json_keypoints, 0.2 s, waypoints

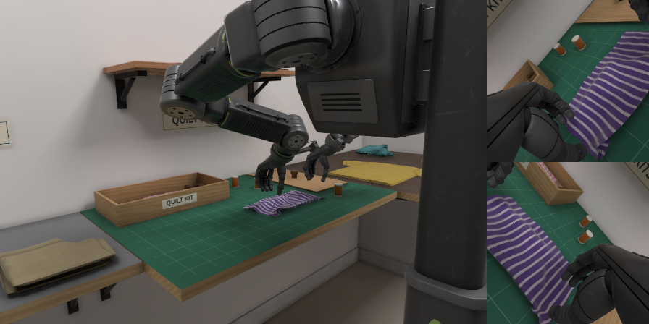R 389 -300 78, 1 0 -100, 97 23 1, 34, tips 12 16 105, 18 63 105, 3 63 105, -11 63 102, -23 64 92. L 392 -103 77, 2 0 -100, -98 21 -2, 34, tips 13 -16 104, 18 -63 106, 3 -62 105, -11 -63 102, -23 -64 92. Base. Camera -240 573 336, 74 -65 -19, -67 -75 -2
{"right": {"points": [388.0, -300.0, 197.7, 362.8, -305.9, 77.5, 415.3, -293.4, 78.0], "thumb": [12.4, 16.1, 104.5], "index": [17.7, 62.6, 105.3], "middle": [3.3, 62.8, 105.4], "ring": [-10.7, 62.9, 102.0], "little": [-23.3, 64.3, 92.0]}, "left": {"points": [390.5, -103.1, 197.1, 365.9, -97.5, 76.7, 419.0, -108.7, 77.6], "thumb": [12.6, -15.6, 104.3], "index": [17.8, -62.7, 105.5], "middle": [3.4, -62.3, 105.0], "ring": [-11.0, -63.1, 102.5], "little": [-23.3, -64.5, 91.5]}, "base": [0.0, 0.0, 0.000]}

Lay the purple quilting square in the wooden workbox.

{"right": {"points": [381.8, -307.8, 192.5, 355.4, -314.0, 72.5, 408.3, -301.5, 72.6], "thumb": [12.5, 16.4, 104.5], "index": [17.7, 62.4, 105.3], "middle": [3.3, 62.6, 105.4], "ring": [-10.7, 62.7, 102.0], "little": [-23.2, 64.5, 92.0]}, "left": {"points": [385.4, -111.7, 192.5, 358.5, -105.7, 72.5, 411.6, -117.1, 72.4], "thumb": [12.7, -14.9, 104.3], "index": [17.8, -62.3, 105.5], "little": [-23.2, -64.6, 91.5]}, "base": [-0.1, -0.1, 0.000]}
